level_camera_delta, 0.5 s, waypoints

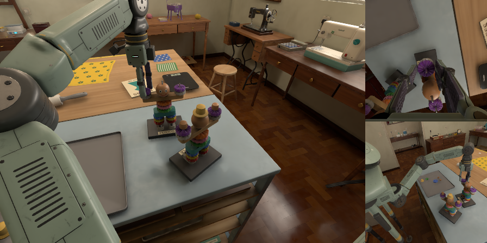R -132 293 532, 0 100 0, 3 0 100, 43. Base. Camera 1338, 0 64 77, 100 0 0

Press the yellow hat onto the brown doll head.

R498481497500500500507 B500500500
